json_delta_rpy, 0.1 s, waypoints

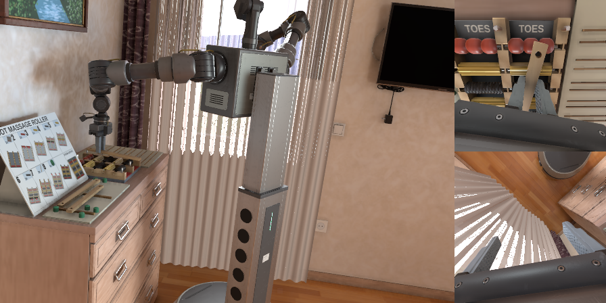R 344 -451 347, 0 0 -100, 0 100 0, 110. L 540 364 86, -1 0 -100, 36 -93 0, 19. Base. Camera -1060 1475 601, 60 -76 -24, -76 -64 11

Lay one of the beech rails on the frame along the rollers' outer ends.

{"right": {"position": {"x": 0.0, "y": -0.4, "z": -0.2}}, "left": {"position": {"x": 36.7, "y": -18.3, "z": 0.0}, "rotation": {"roll": -0.1, "pitch": -0.5, "yaw": 8.8}, "grip": 0.00}, "base": {"forward": -0.3, "left": 0.0, "turn_left": 0.1}}
